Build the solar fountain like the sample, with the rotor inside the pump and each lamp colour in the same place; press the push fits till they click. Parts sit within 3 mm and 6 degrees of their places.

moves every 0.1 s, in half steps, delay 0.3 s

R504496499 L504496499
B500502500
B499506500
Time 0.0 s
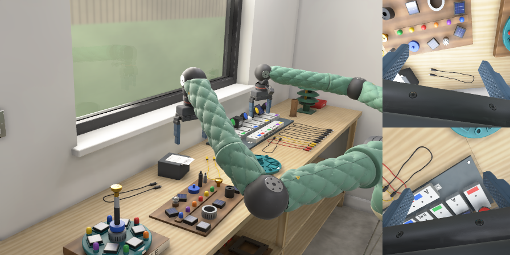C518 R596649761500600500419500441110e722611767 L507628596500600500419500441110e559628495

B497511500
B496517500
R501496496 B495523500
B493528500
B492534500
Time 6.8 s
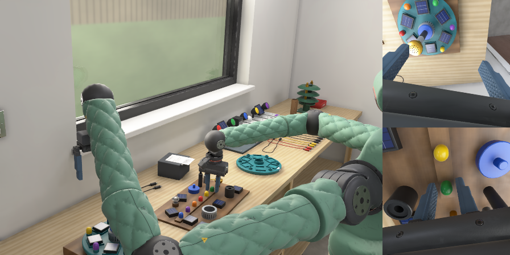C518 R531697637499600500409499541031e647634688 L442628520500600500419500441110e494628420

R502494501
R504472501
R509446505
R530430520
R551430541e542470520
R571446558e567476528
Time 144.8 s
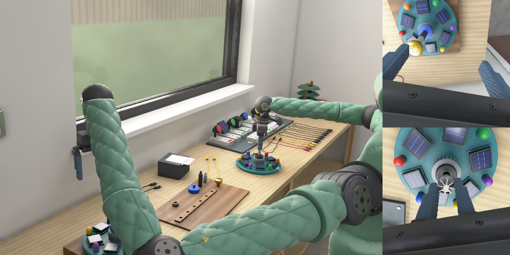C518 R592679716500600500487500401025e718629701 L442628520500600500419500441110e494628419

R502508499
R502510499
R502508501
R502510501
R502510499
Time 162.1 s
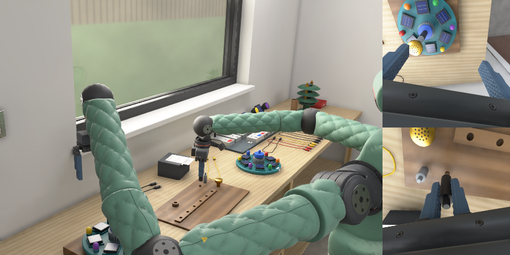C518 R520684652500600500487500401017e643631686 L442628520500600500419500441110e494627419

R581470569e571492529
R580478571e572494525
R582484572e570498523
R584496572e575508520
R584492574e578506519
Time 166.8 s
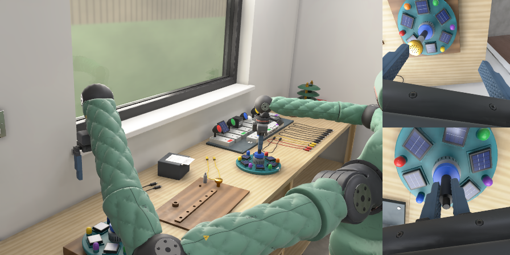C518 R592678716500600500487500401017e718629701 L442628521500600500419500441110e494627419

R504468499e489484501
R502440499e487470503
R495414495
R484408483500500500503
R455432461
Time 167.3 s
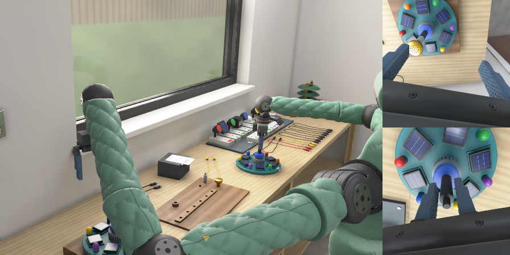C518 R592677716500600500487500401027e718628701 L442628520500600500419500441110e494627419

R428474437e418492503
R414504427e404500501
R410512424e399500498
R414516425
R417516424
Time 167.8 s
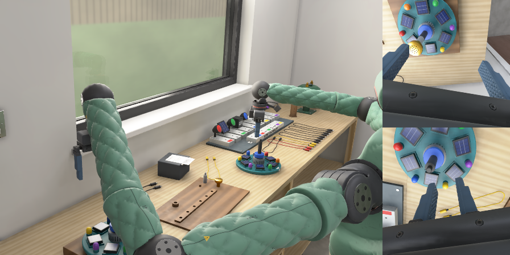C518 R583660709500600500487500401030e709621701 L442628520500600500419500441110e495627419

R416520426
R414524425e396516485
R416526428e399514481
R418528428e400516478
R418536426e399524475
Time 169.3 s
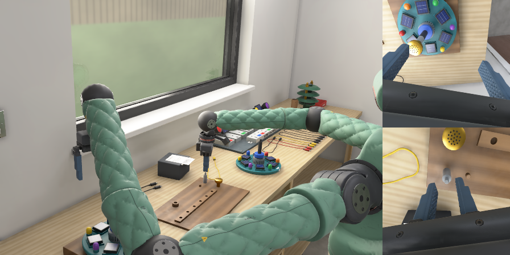C518 R525684661501600500487500401030e649631689 L442628520500600500419500441110e494627419

R502534501
R504546501e491528494
R504542499e491524494
R502534499501500502500e489522493
R502522499e489518493
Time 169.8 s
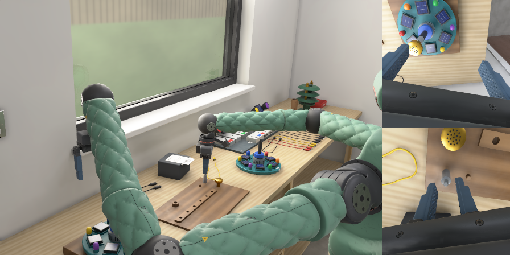C518 R524688661500600500487500401030e648633689 L442628520500600500419500441110e494627419

R502508499e487508494
Re487504494
hold
hold
R504498501500500500471
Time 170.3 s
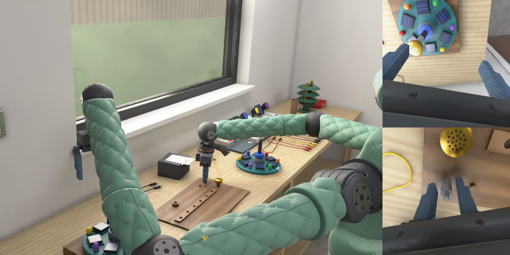C518 R525696661499600500487500401030e649636689 L442628520500600500419500441110e494627419

hold
hold
hold
R502492499
R502472499
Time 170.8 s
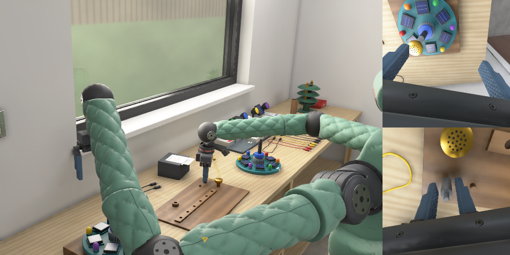C518 R525696661499600500487500401017e649636689 L442628520500600500419500441110e494627419

R506446502
R521420516
R538410529
R557416544e542462520
R569430553e554466523
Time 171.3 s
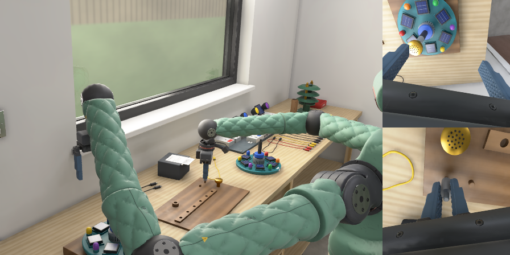C518 R525691661499600500487500401015e649634689 L442628520500600500419500441110e494627419

R577444562
R579452562
R582464565
R582464565e572486517
R585468568
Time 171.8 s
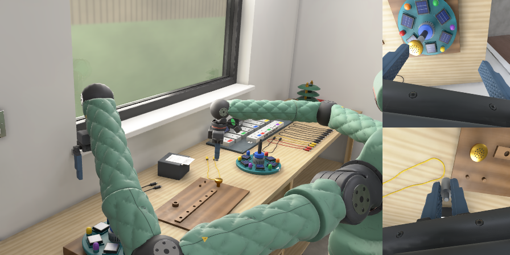C518 R539672672499600501487500401015e664624695 L442627520500600500419500441110e494627419

R587472569
R587476569
R589482571e570498508
R585486568e567494505
R587486571
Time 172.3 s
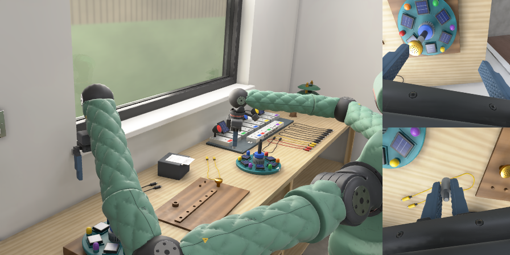C518 R559664689499600500487500401015e686621700 L442628520500600500419500441110e494628419

R585492568
R583492568
R569496553
R552500539e532502498
R526502519
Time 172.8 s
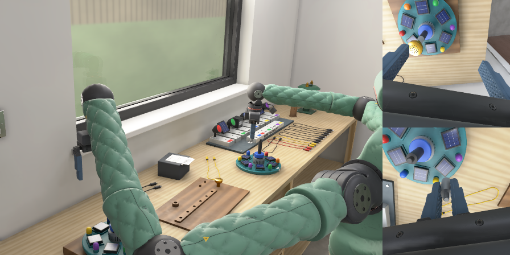C518 R581661708499600500487500401015e708620701 L442628520500600500419500441110e494627419

R509498505
R502498499
hold
hold
R504500501
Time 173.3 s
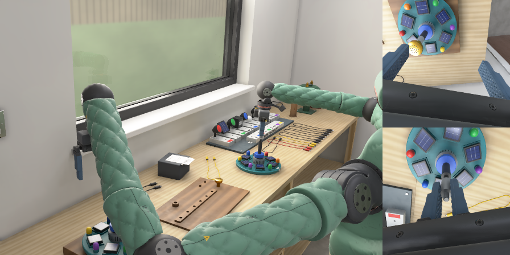C518 R592661716499600500487500401015e717621701 L442628520500600500419500441110e495627419

R504502501
R502506501
R502508499
R502510499
R502510499
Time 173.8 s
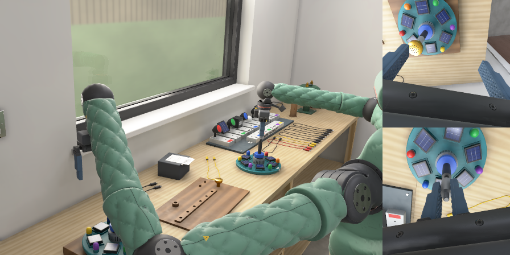C518 R592662716499600500487500401015e718621701 L442628520500600500419500441110e494627419

R502510501
R502508501500500500500
R504508499
R502506499
hold
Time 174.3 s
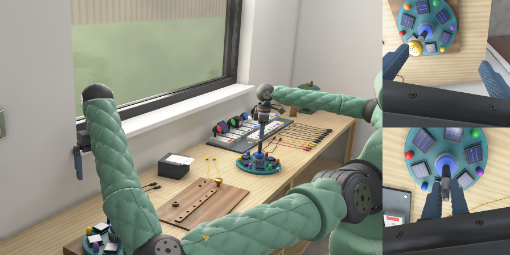C518 R592664716500600500487500401015e718622701 L442628520500600500419500441110e494627419

hold
hold
R504510501
R504516499
R504520499
R502524501
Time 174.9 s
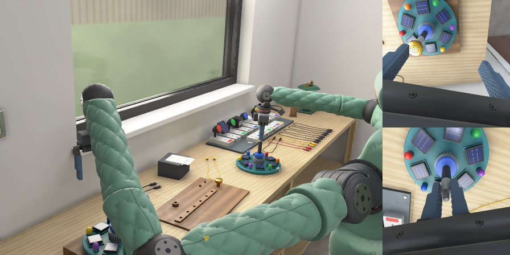C518 R592666716500600500487500401015e718623701 L442628520500600500419500441110e494627419

hold
hold
R504514501
R504506499
R504504499
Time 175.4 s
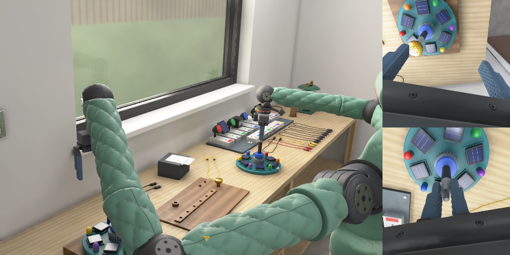C518 R592666716499600501487501401015e717624701 L442628520500600500419500441110e494627419

R504502499500500500511
hold
hold
hold
R502492499
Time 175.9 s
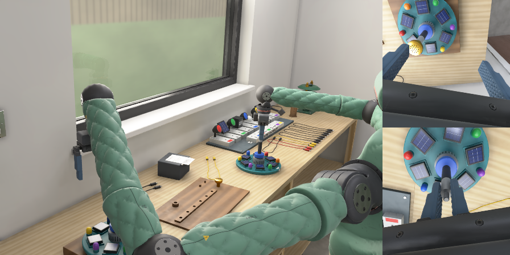C518 R592666716500600500487500401015e718624701 L442628520500600500419500441110e494627419

R502468499e487484501
R501440496e481474501
R493420488e473466501
R482426474500500500520
R460460450
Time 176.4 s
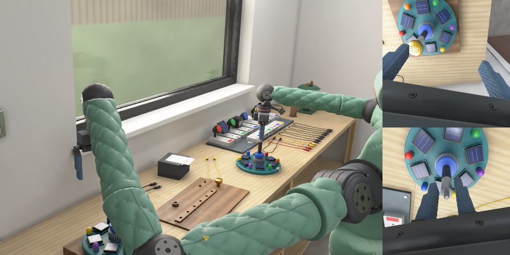C518 R592663716500600500487500401026e718623701 L442628520500600500419500441110e494627419

R442496424
R432524414e421508502
R430530413e421508500
R432530414
R432532412
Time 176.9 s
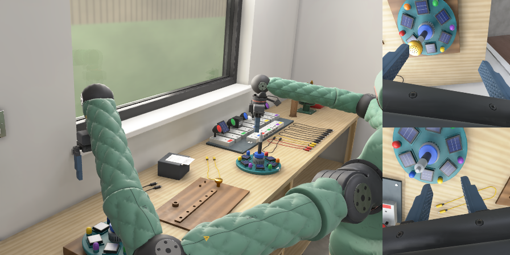C518 R582653704500600500487500401046e709617701 L442628520500600500419500441110e495627419

R434534414
R432536414e407520490
R433540418e410518486 Le497488503
R433542416e407522484
R437550419e411534483
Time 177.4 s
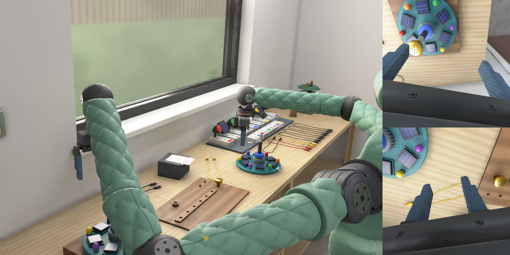C518 R564662682500600500487500401046e690620701 L442628520500600500419500441110e494627419

R436546421e411524478
R442564424
R446564432
R465562451
R481552472
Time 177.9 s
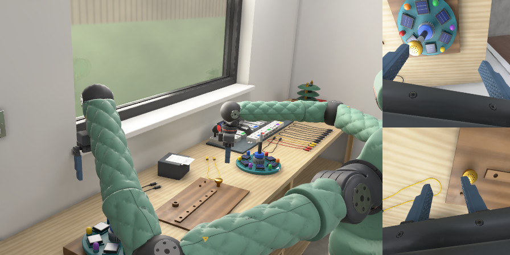C518 R546675662500600500487500401046e670625697 L442628520500600500419500441110e494627419

R496530491
R501510498
hold
hold
R502514499
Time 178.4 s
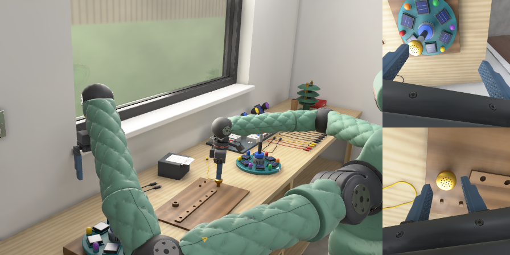C518 R539688653500600500487500401046e659633693 L442628520500600500419500441110e494627419

R502532499
R502536499
R502524501500500500500e489510495
R502510501e487504494
hold
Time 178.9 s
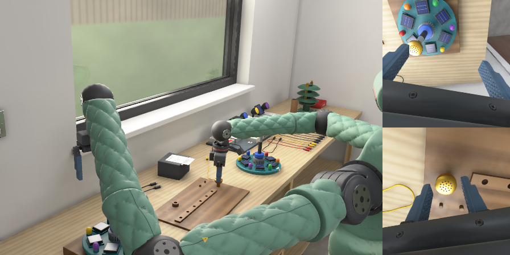C518 R539692653500600500487500401046e659635693 L442628520500600500419500441110e494627419

hold
R502496499
R502496499500500500460
R502496499500500500460
R502496499500500500460
R502496501500500500460
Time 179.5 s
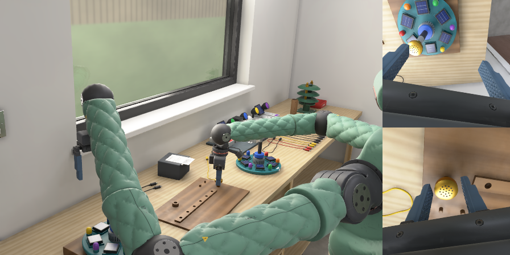C518 R539695653500600500487500401046e659636693 L442628520500600500419500441110e494627419

R502498501500500500490
R502498499500500500490
R504484499500500500490
R504458501
R508430508
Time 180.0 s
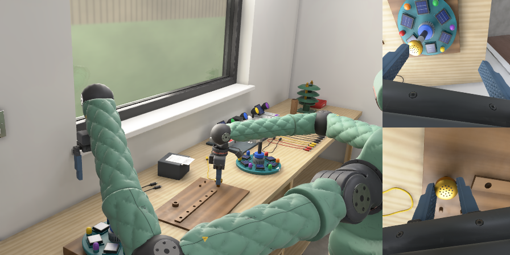C518 R539695653500600500487500401032e659636693 L442628520500600500419500441110e494627419

R520408520
R534406534e526456511 Le495488503
R544412551e540458515
R554424562e548468515
R560434570e558472515
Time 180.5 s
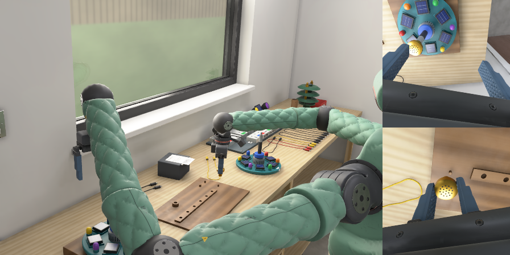C518 R541680655500600500487500401032e661630694 L442628520500600500419500441110e494627419

R564444571e562476515
R567450576500500500500
R566452578
R570460581
R571464583e562492508
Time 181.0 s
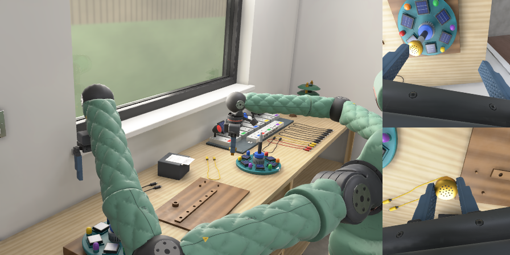C518 R555663672500600500487500401032e677621698 L442628520500600500419500441110e494627419

R571468583e561492506
R570474581e559490503
R573478582
R573476584
R571482583
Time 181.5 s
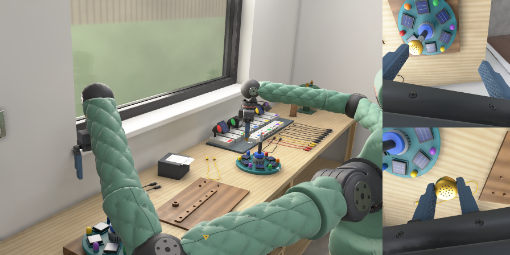C518 R572654693500600500487500401032e696617701 L442628520500600500419500441110e495626419

R563490573e542500499
R550494555
R532496535
R516498517
hold
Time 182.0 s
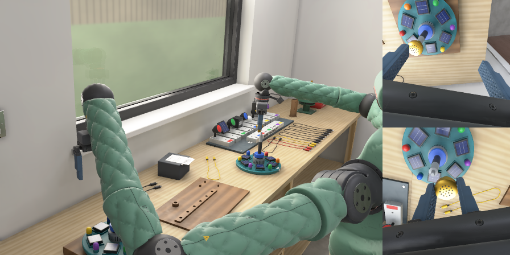C518 R589651713500600500487500401032e713617701 L442628520500600500419500441110e495627419

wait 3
R502498499
R503498497
hold
R502498499
hold
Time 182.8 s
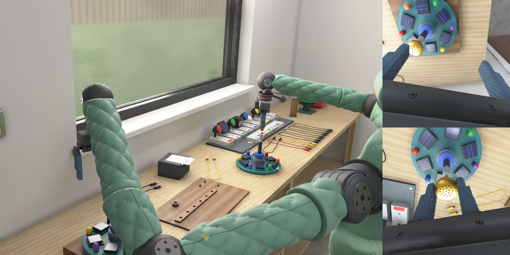C518 R592651716500600500487500401032e716616701 L442628520500600500419500441110e495627419

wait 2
R502500501
R502502501
R502506501
R502508499
R502510499
R504510499
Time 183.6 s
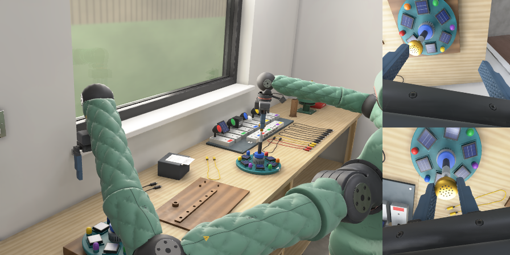C518 R592651716500600500487500401032e716617701 L442628520500600500419500441110e495627419

R504508499
R502508499499500502500
R502508501
R504506501500500500500
hold
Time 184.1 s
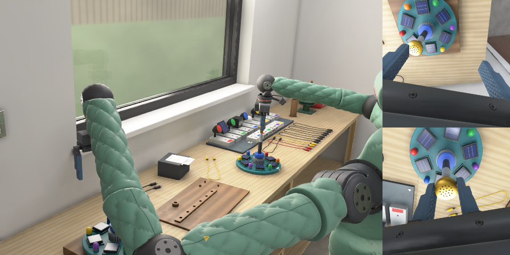C518 R592654716500600500487500401032e716618701 L442628520500600500419500441110e495627419

hold
R502516499
R502528499
R504532501
R504534501
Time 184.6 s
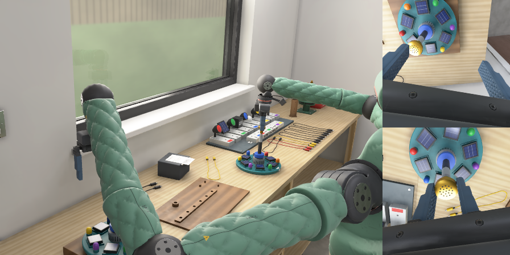C518 R592654716499600500487500401032e717618701 L442628520500600500419500441110e494627419

R504532501
hold
hold
R504516501
R504504501
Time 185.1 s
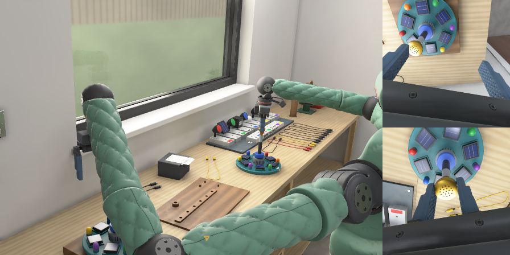C518 R592656716499600501487500401032e717620701 L442628520500600500419500441110e494627419

R504502501
R502500499500500500511
hold
hold
R504498499
R504490499e487492501
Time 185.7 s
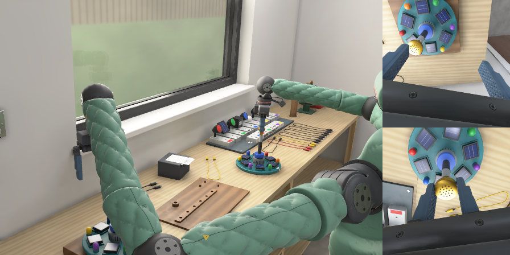C518 R592656717499600499487499401032e716620701 L442628521500600500419500441110e494627419

R505470497e485482500
R508448492
R528442466
R549450439500500500540
R565466420500500500540
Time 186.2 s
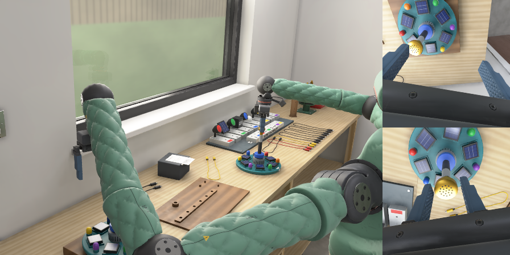C518 R592654716500600500487500401043e717618701 L442628520500600500419500441110e494627419

R569482413500500500540e556494492
R572496409500500500540
R570500409498500499540
R570508409498500499523
R566508416
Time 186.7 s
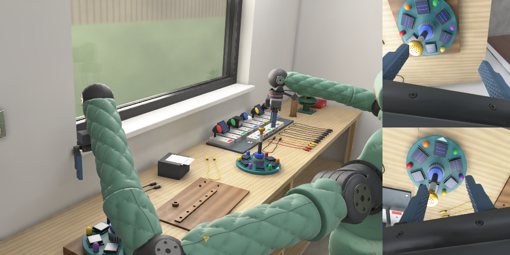C518 R601644703499600500487500401058e728614699 L442627520500600500419500441110e494627419

R556508428e540502490
R541506449
R522504473
hold
hold
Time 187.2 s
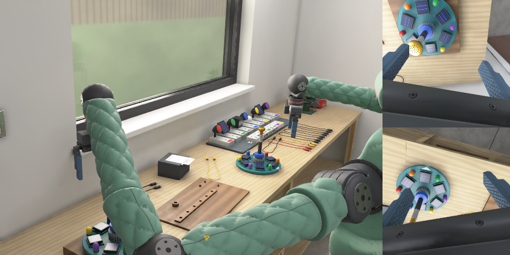C518 R618645681499600501487501401110e743615696 L442628520500600500419500441110e494627419

hold
hold
hold
hold
hold
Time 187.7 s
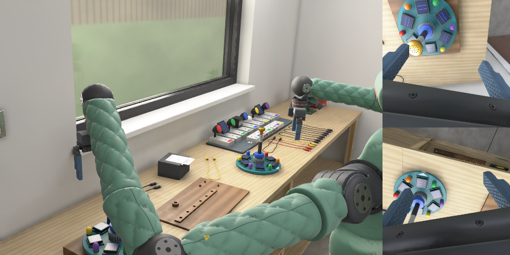C518 R622646676499600500487500401110e745615695 L442628520500600500419500441110e494627419

hold
hold
hold
hold
hold
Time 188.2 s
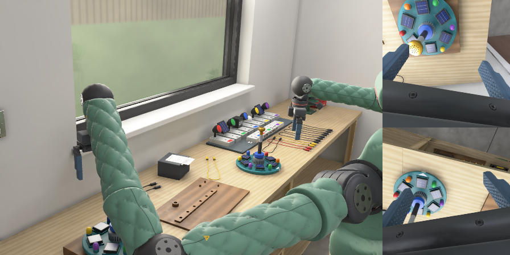C518 R622646676499600500487500401110e745615695 L442628520500600500419500441110e494627419

hold
hold
hold
hold
hold
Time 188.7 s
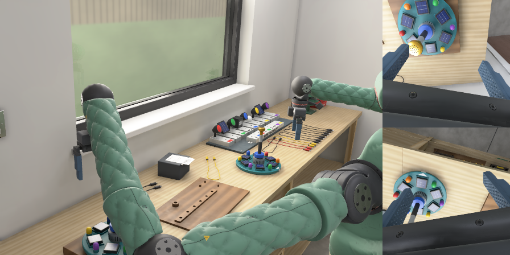C518 R622646676499600500487500401110e745615695 L442628520500600500419500441110e494627419

done
